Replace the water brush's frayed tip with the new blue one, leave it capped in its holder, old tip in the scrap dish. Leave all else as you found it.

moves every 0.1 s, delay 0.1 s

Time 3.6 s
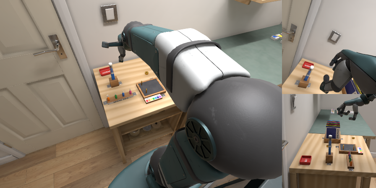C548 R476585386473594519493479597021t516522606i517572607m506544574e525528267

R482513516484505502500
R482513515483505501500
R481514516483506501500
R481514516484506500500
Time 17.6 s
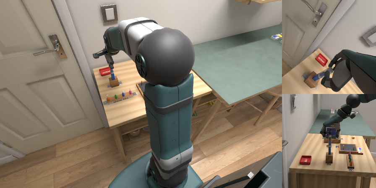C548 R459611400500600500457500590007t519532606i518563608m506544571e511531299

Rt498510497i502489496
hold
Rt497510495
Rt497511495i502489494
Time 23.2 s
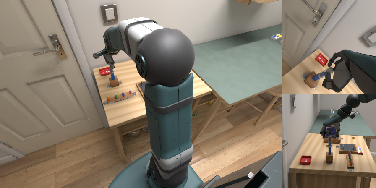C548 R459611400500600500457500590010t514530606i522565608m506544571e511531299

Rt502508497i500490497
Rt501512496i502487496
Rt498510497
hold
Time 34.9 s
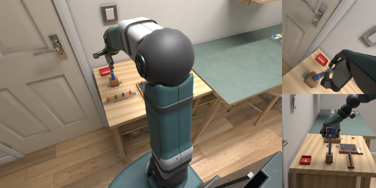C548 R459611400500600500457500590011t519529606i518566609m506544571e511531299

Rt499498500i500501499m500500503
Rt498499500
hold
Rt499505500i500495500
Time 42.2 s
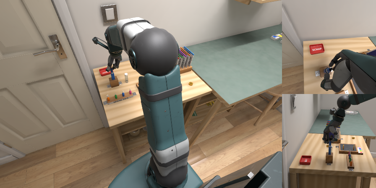C548 R458619398461587471532543584015t517526606i517568608m507543574e507535310

hold
hold
R500500500t500505500i500495500
hold
Ri501495500
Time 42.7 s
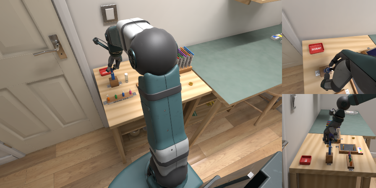C548 R459620398460587470534544583014t517526606i517568608m507543574e507535310

Ri501495500
Ri500495500
Rt500502500i500495500
Rt501502499i501497498
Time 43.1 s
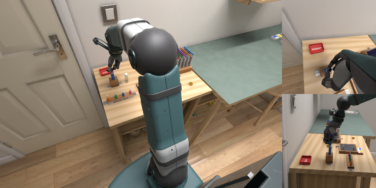C548 R459620398460587470534544583006t517531606i518561608m507543574e507535310

Rt501511494i502489493m500500497
Rt503519489i504483488
Rt502520488i504481487m500500497
Rt503521489i505479487m500500497
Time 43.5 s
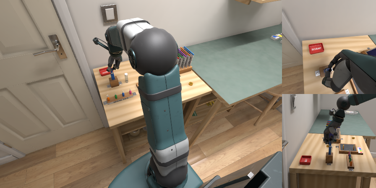C548 R459620398460587471534544583005t518532606i518560607m507544573e507535310

R499500499501495499500m500500497
R499500499501489497500m500500497
R498500499501485496500t502520488i505479486m500500497
R498500499501484495500
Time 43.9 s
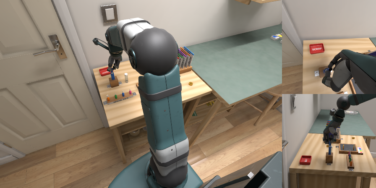C548 R459620398464588469529542586003t518533606i518560608m507544568e507536311

R498500499502484495500m500500497
R498500499502484496500
R497500499501483495500
R497500499501483495500t501519489i505478485m500501498
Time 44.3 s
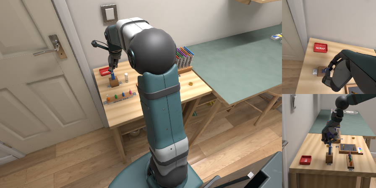C548 R460620398477591465510538592003t519534605i518560608m507544565e506536312

R497500499501483495500
R497500499502484496500
R497500499502484496500
R497500498501483495500
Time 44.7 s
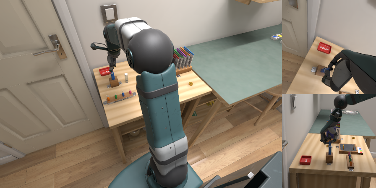C548 R460620399490593463493536593003t520534606i518560608m507545563e505537313

R497500498501483495500
R497500498501483495500
R497501498502483495500
R498501499502483495500
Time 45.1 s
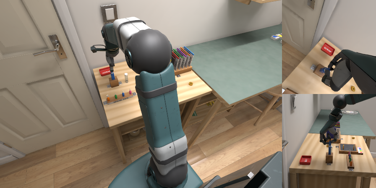C548 R460620399505594466473534590003t520535605i518560609m507545563e504538314

R498501499501483495500
R498501499501484495500t499518490i505478484
R498501498501484495500
R499501498502483495500
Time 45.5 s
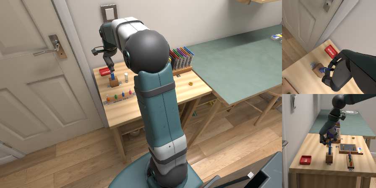C548 R460620399520594473452534581002t520535605i518560609m507545563e503538314

R500501499501484496500
R500501499501487496500t500514493i504483488
R500501500500492497500t500505498i501493497
Rt500499500i500501500
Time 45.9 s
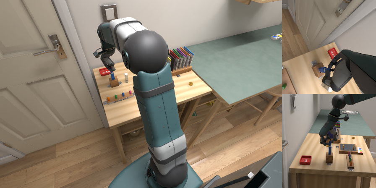C548 R460620399530593480439535571003t518535605i518560609m507545563e503538314

Rt500497500i499503500
Rt500496500i499505500
R501501500500500500500
Ri500503500m500499503
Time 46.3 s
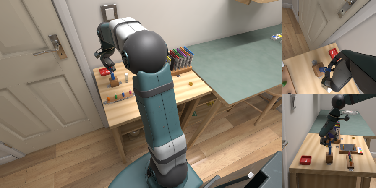C548 R460620399532593482436536568006t518532606i518562609m507545563e502538315

Ri500501499m500500506
R500500500500501500500t499500500m500499507
R500499500502504502500m500500506
R500499500505507505500m500500505
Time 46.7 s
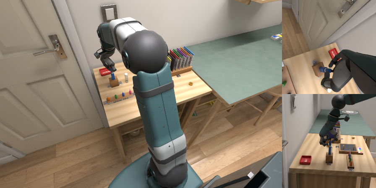C548 R460620399532593482436535568010t518530606i517565608m507544569e503538315

R501499499507509507500t500499500
R501499499508509508500
R501499500508510508500
R500499500507510509500m499500501
